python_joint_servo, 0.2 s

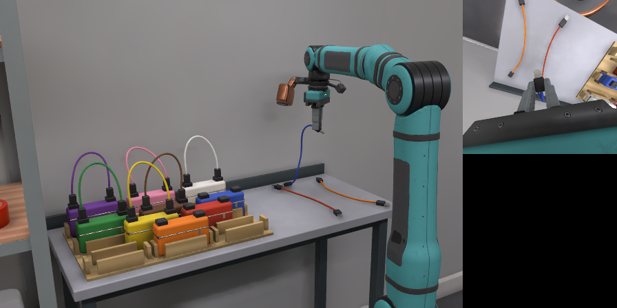R joints 32 -2 95 2 88 -47, 548 -294 252, 0 4 -100, -26 97 4, 19. Base. Camera -441 1145 645, 67 -69 -27, -72 -69 -3
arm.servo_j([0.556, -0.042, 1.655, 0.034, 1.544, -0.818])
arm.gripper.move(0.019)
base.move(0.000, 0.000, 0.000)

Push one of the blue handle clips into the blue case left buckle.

arm.servo_j([0.543, 0.041, 1.468, 0.074, 1.583, -0.899])
arm.gripper.move(0.000)
